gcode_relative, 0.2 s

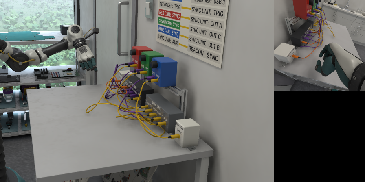R 596 -274 84, 36 -15 -92, -30 -95 4, 4, tips 18 33 106, 18 61 108, 6 43 74, -10 40 66, -22 39 60. Base. Camera -37 -1670 494, 50 81 -31, 85 -52 3

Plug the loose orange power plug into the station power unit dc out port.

G91 G1 X-27.9 Y5.9 Z17.9 A0.0 B0.0 C0.0 S4.3
